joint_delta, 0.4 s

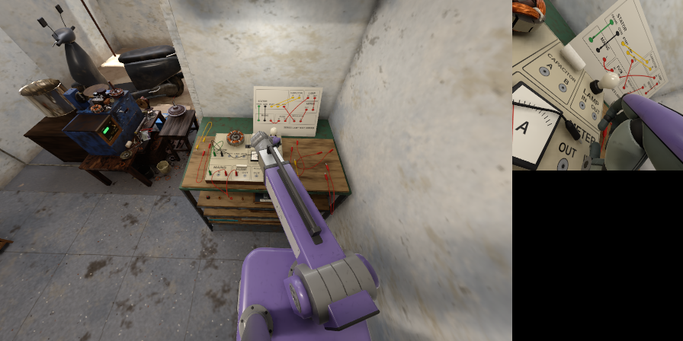R joints -19 83 75 -40 -60 40, 679 101 942, -2 -32 -95, 97 -23 6, 7, tips 17 29 104, 18 66 105, 6 36 87, -9 31 78, -18 32 70. Torso joints 697. Base. Head 2 55. Camera 29 174 1666, 58 2 -82, 4 -100 0

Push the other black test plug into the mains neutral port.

R445483542363387472499t500500500i500500500m500501500r500500499l500500500
